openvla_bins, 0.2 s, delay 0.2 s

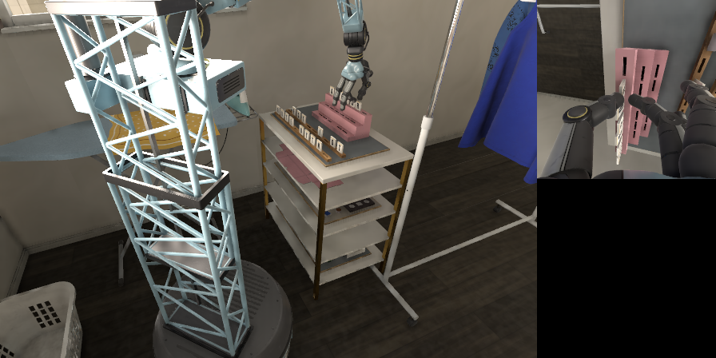R 408 -379 1432, 21 74 64, -90 40 -17, 6, tips 0 -16 175, 30 96 175, 0 13 177, -30 100 175. Base. Camera 709, -4 -82 -57

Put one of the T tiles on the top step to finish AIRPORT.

113 151 107 124 125 134 24 128 127 128 128 137 123 128 129 128 128 138 121 128 128 128
